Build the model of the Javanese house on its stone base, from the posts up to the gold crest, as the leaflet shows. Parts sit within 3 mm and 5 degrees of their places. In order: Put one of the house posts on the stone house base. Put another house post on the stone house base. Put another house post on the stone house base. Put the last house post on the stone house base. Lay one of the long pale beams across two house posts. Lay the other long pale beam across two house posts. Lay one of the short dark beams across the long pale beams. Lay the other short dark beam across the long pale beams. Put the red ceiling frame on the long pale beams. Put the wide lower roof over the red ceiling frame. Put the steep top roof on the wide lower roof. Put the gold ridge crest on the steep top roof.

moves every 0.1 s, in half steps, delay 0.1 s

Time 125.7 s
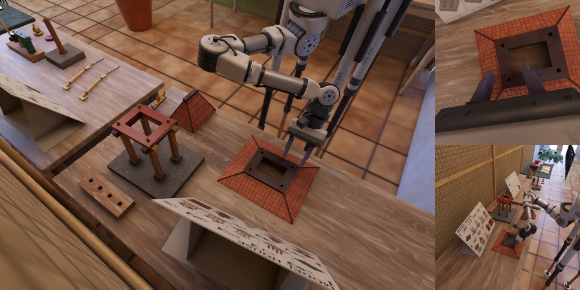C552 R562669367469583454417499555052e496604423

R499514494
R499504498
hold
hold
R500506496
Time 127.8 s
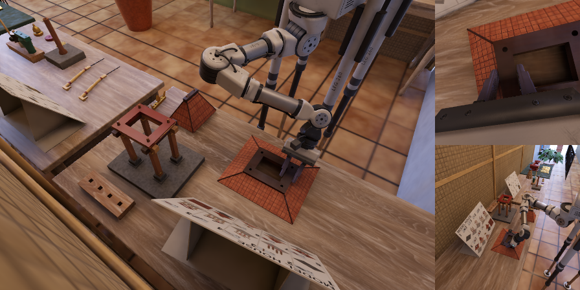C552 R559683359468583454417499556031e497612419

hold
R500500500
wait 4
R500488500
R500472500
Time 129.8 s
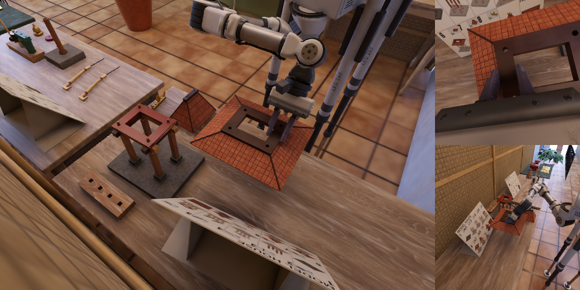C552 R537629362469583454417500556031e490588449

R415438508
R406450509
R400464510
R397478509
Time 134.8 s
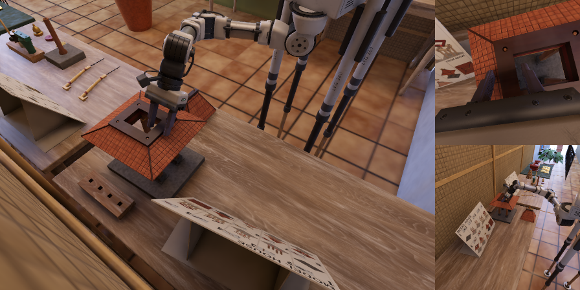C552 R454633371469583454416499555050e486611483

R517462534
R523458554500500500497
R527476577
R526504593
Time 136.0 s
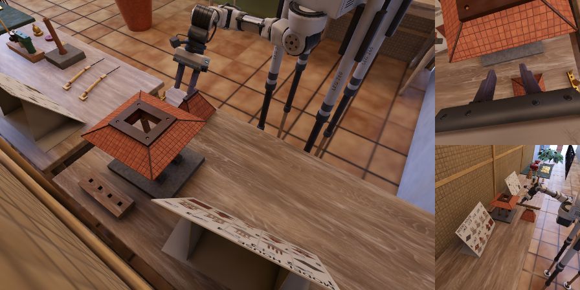C552 R469636421468583454417499556044e510624528

R523530599
R521534596
R514542584
R508548564502502499500
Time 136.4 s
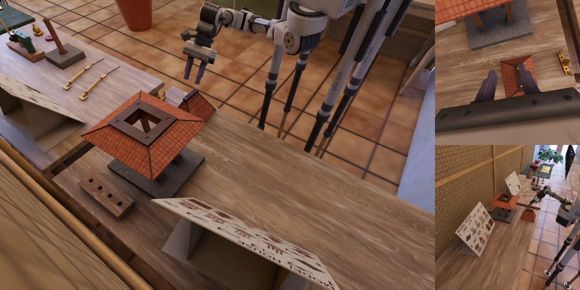C552 R474643443467582454418499557041e531635541

R501542534
R495530507
R495516496
hold
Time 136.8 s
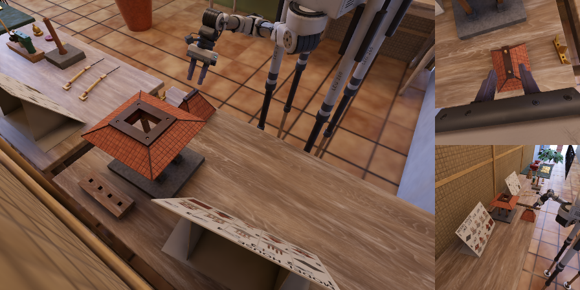C552 R475651451467583455418499558041e542642544

R500500500
hold
R500502500
R495512496
R491524489
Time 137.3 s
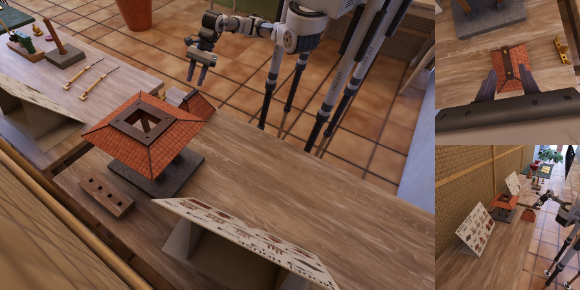C552 R475652451467583455419499558041e542642544

R488536482499500498500
R485544476
R486540478
R490528485
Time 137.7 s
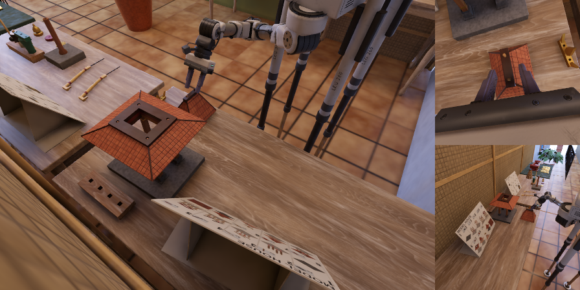C552 R472660447468583455418500558041e540645542

R493514492
hold
hold
R500500500500500500460
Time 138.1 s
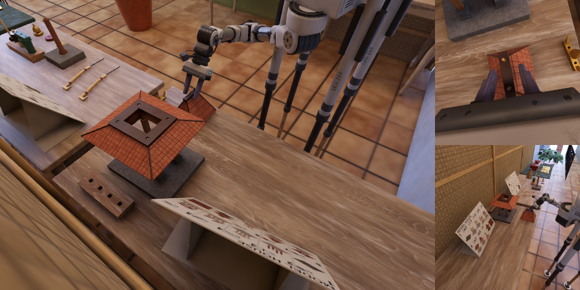C552 R470664445467583455419500558041e538647541

hold
hold
hold
hold
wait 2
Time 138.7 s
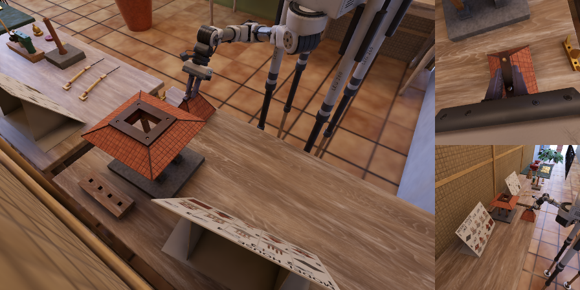C552 R470664445467583455419500558018e538647541

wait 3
R500486500
R500470500
R503448498500504500500
R507428496500510500500e470462499
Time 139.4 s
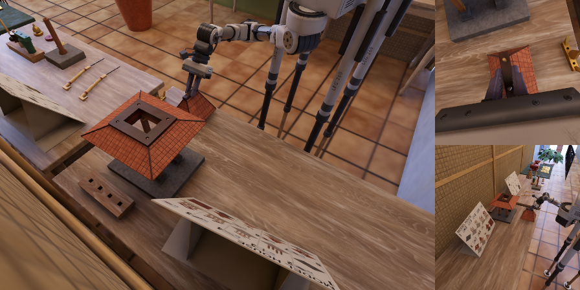C552 R470661445468583455418500558018e537645541

R511410487500516500500
R516402480500524500500
R519398476501528502500
R520398475501530502500
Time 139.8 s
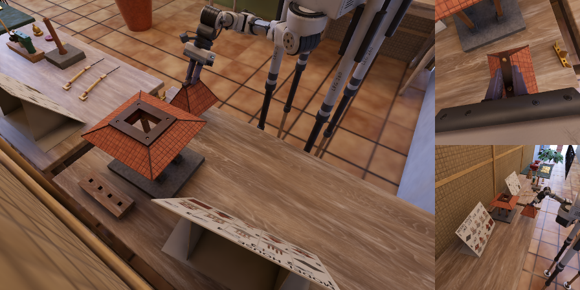C552 R473642442463583459426500568018e528633540

R519398476500532500500
R517398472500532500500
R511402466498534501500
R503410460498536501500
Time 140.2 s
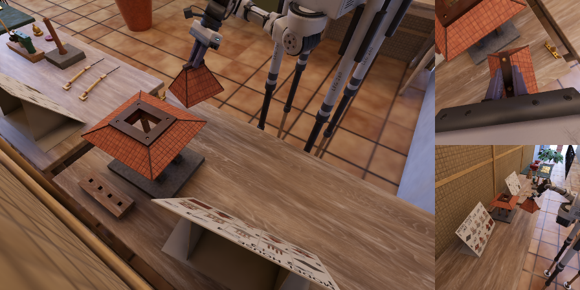C552 R477620437454583470444500583018e517610535

R491422455500538500500
R482434451500538500500
R474448446501538502500
R468460442499538503500
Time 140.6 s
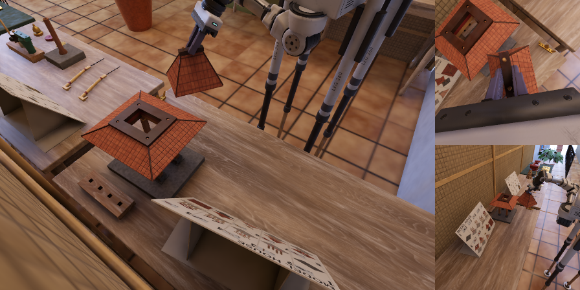C552 R476602427448583483469500595018e509587521

R459472438499538503500
R452480435500538500500
R447488433500538500500
R443494431500536500500
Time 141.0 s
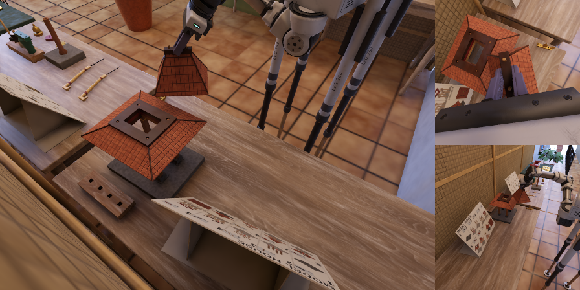C552 R467596413445583499498500600017e503571501

R442498429499536503500e477484392
R442500429499536503500
R440502428500536500500
R442502429500538500500
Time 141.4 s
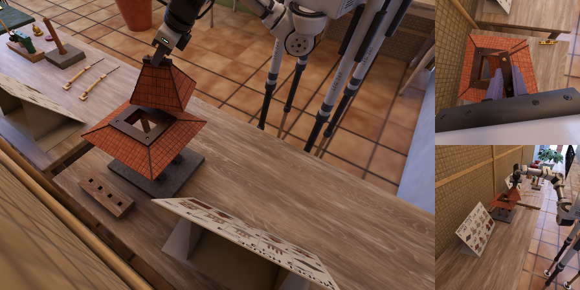C552 R455595398446583514526500596017e499566477

R447508433501534502500
R452514442501528502500
R468520463500518500500
R485520481500508500500
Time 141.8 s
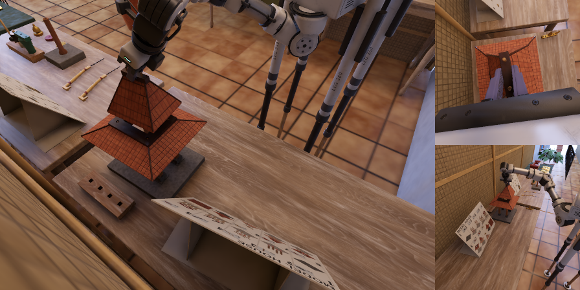C552 R443596384452583528551500586017e498568451

R494516494
R497510499500502500500
hold
hold
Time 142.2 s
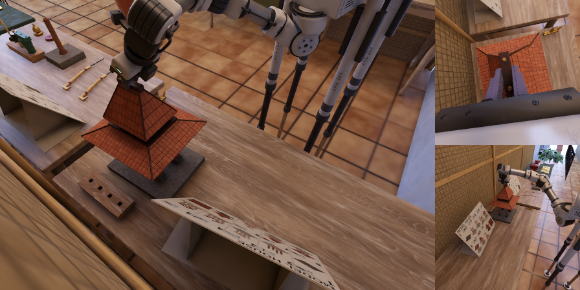C552 R441599382453583530554500584017e497570447

hold
hold
R500502500
R502504499
R503506501
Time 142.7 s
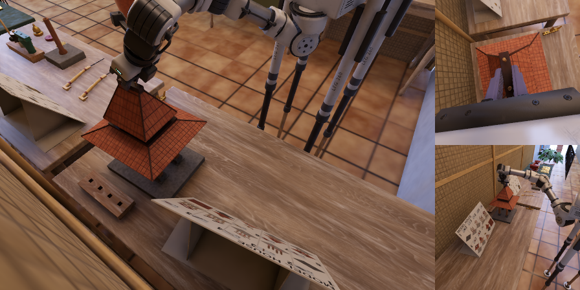C552 R441600381454583530555500584017e497571447

R503506501500498500500
R500508500
R500510500
R500510500
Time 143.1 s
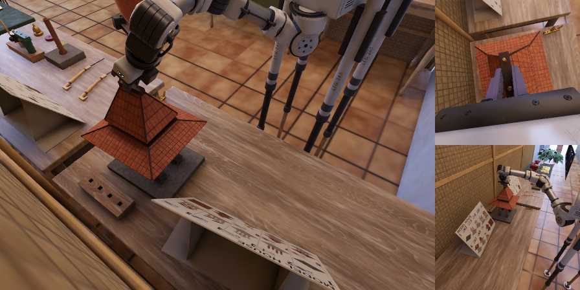C552 R441602381453583530554500584017e497571448

R501510502
R501510502
R500508500
R500504500
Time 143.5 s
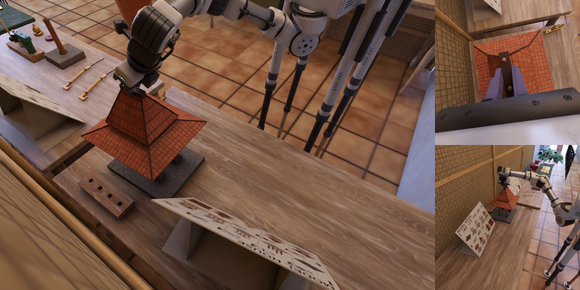C552 R441604382453583530554500584017e496572448

hold
hold
R500502500500500500521
hold
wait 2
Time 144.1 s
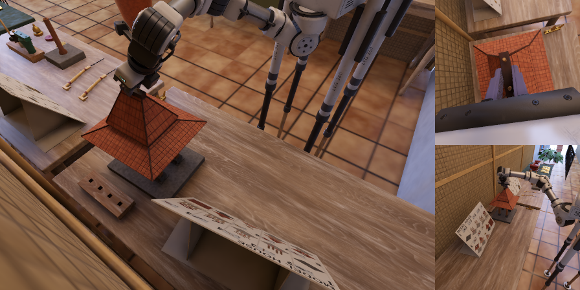C552 R441604382453583530554500584017e496572448

hold
hold
hold
hold
R507488496
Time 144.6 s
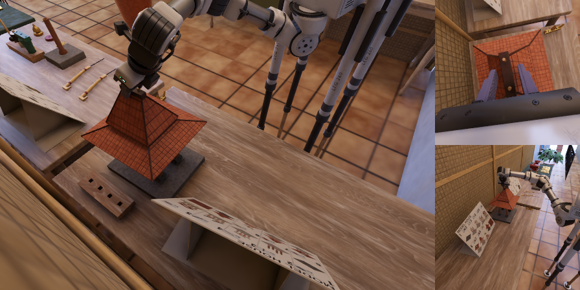C552 R441605382453583530554500584038e496572448

R515476494
R521458500500492500500
R524446514500484500500
R512460542500474500500
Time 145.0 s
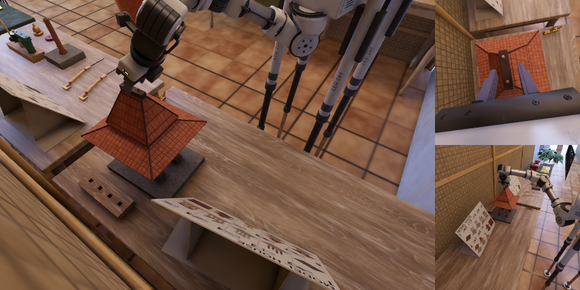C552 R445598381452583528550500586038e497570449

R497484565500468500497
R488498578500464500500e492506617
R488500578501462502500e486530615
R488502578501464502500e493536611
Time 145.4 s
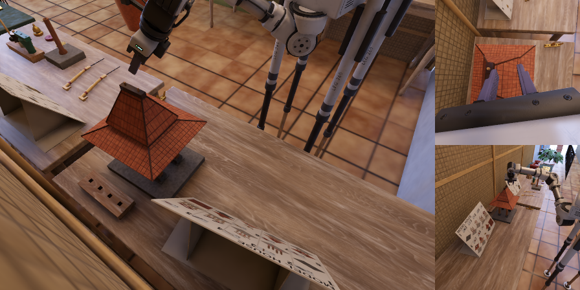C552 R444594395446583515527500596035e497567468

R486506578500464500500e506532609
R486510578500464500500e513534610
R488516578500464500500
R490524577500462500500
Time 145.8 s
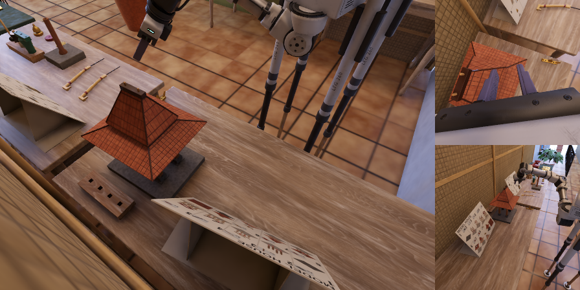C552 R442596412442582500500500600035e498574493

R490532577500462500497
R491542578500464500500
R493552577500464500500
R491562574500464500500
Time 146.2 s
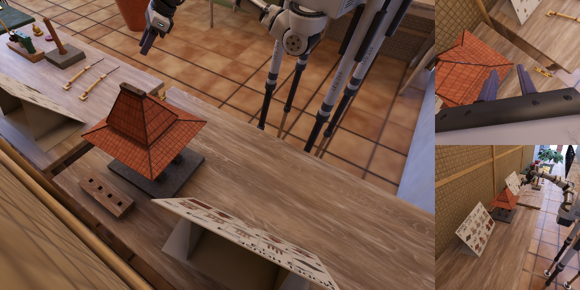C552 R440604430444581484472500596035e504587514

R491572571500466500500
R493580566500468500500
R495584560500470500500
R494586558500472500500
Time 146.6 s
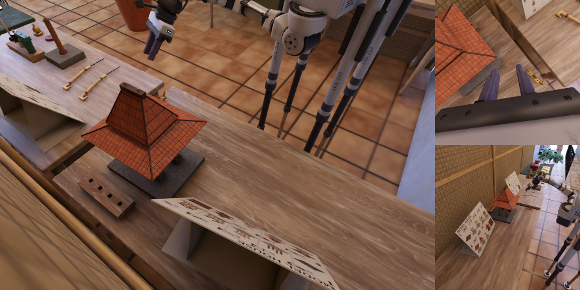C552 R438620445450581471449499586032e513605530

R494586558500472500500
R495586560500472500500
R496588559500472500500
R495586557500472500500
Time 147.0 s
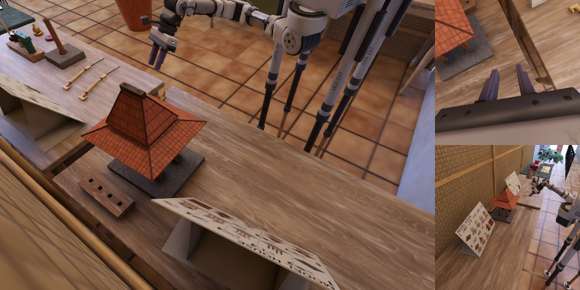C552 R437639458457581461432499573032e523622538

R494586558500472500497
R494588558500472500497e531564503
R494590556500472500500
R492586539500476500500
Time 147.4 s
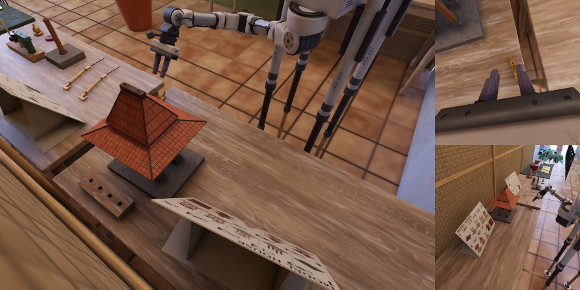C552 R436656469465581453419499559032e531636541

R490580524500482500500
R490558506500490500500
R491536496
R495516496
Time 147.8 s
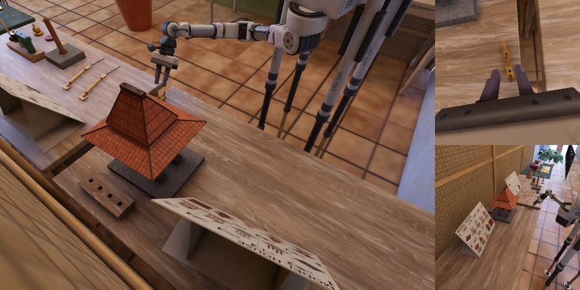C552 R434673475472581448412500547029e532644539

R499504498
hold
hold
R499508494
R497520486503498501500
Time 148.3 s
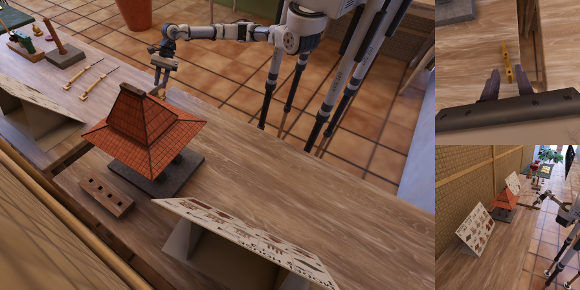C552 R434675474472581449412499547029e532645538

R491534475
R488542470
R487542473
R489536476
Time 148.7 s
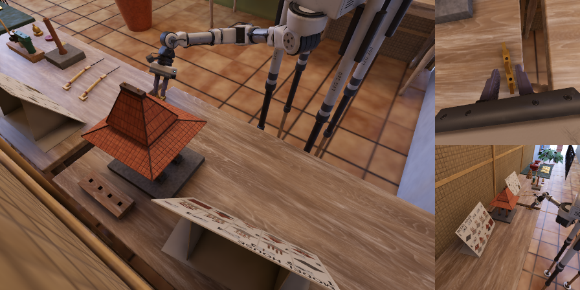C552 R432682469472582449411499546029e530648536

R492528482
R493520488
R496512493
R498504497
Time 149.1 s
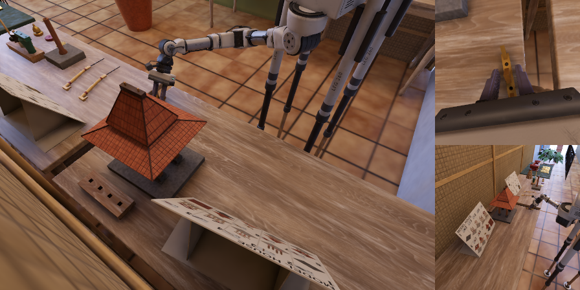C552 R430688466472582449411499546029e528650533

hold
R500500500500500500471
hold
hold
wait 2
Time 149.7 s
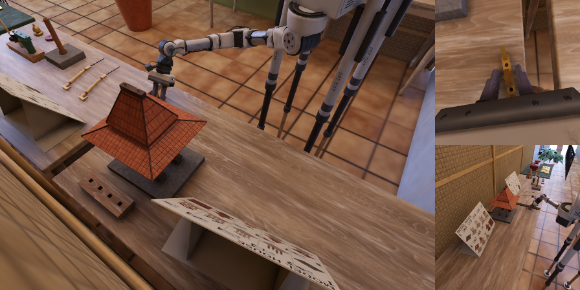C552 R430688465472582449411499546029e527650533

hold
hold
hold
R500488500
R500472500
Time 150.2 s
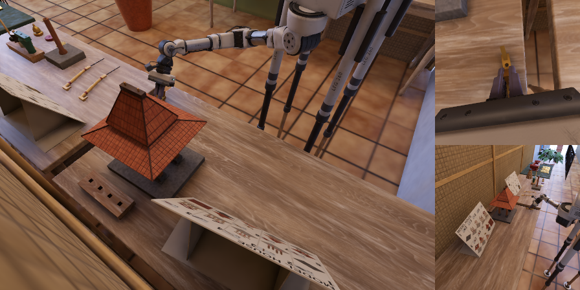C552 R430688465472582449411499546007e527650533

R500452496500502500500
R500434488500506500500
R504418477500514500500
R504408466500520500500
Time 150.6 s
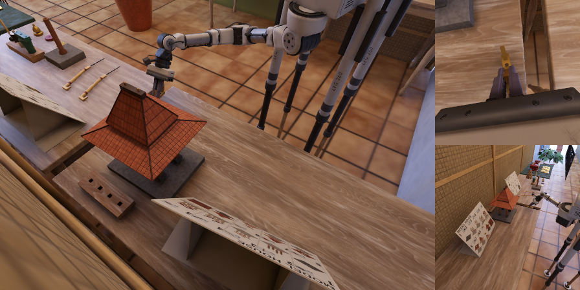C552 R430678464471582450412499548007e526646534

R503404460500522500500
R504406457500522500500
R505406456500524500500e470452491
R504406454500526500500
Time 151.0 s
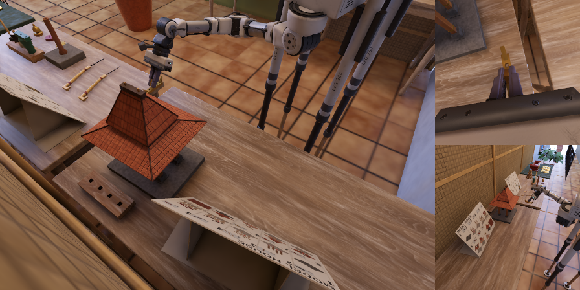C552 R430658456463582455421499562007e521635535

R504406454498526501500
R504406457498524501500
R504408457500524500500
R504408457500524500500
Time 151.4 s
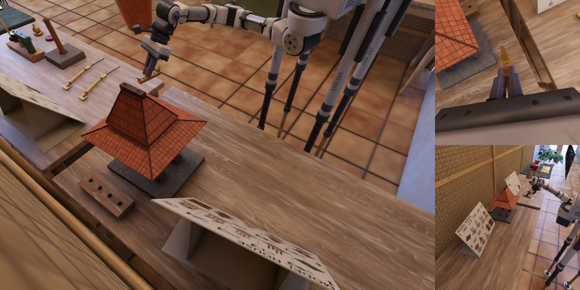C552 R431637446455581462435499576007e514622531

R505406456500526500500
R505406456500526500500
R504408454500526500500
R504410450500528500500
